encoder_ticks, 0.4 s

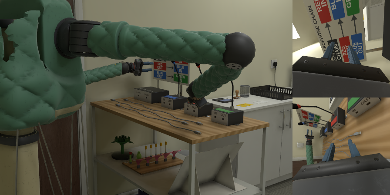R joints 85 76 -113 123 -5 -16 -40, 718 -330 145, 76 49 -43, 1 -67 -74, 42. L joints 55 23 -29 49 -65 26 167, 1192 320 233, 87 -49 1, 23 39 -89, 42. Torso joints 764. Base. Camera -907 -1302 529, 77 61 -19, 62 -78 0
3015,2913,758,3443,1995,1864,1589,42,2677,2314,1717,2606,1308,2342,3945,42,764,0,0,2048

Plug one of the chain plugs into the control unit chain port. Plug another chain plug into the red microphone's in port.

3117,2868,666,3464,2286,1667,1586,42,2750,2421,1495,2681,1120,2534,3933,42,764,0,0,2048
